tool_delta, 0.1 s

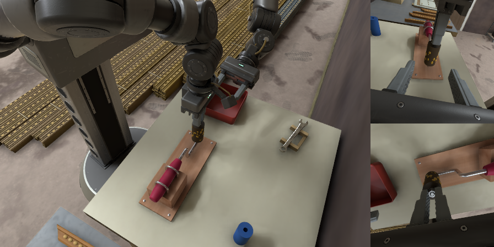R 37 551 445, 0 100 0, -50 0 -86, 11. L 110 552 533, -59 34 -73, -78 0 63, 60. Base. Camera 682, 0 79 62, 100 0 0

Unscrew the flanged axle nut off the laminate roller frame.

R500500499500501432489 L500500500 B500500500
